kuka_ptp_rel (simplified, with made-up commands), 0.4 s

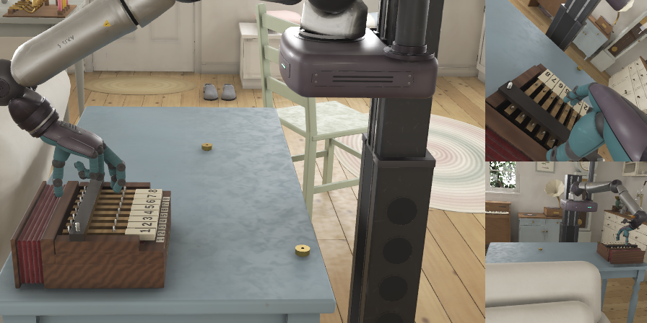R joints -38 83 -36 46 -138 -100 1, 512 230 915, -6 -2 -100, -99 -14 6, 85, tips 15 -4 124, 24 94 126, 6 98 125, -10 40 67, -21 39 60. Torso joints 836. Base. Camera 296 1425 1431, -5 -93 -36, -100 4 2

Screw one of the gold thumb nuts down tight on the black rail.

PTP_REL {A1 -10.34, A2 -8.32, A3 -0.35, A4 21.52, A5 -1.47, A6 9.55, A7 -7.69}
GRIP(47.8)
SET_thumb({thumb_x 0.1, thumb_y 15.7, thumb_z 0.2})
SET_index({index_x -0.1, index_y -14.2, index_z -0.1})
SET_middle({middle_x -0.1, middle_y -14.9, middle_z 0.0})
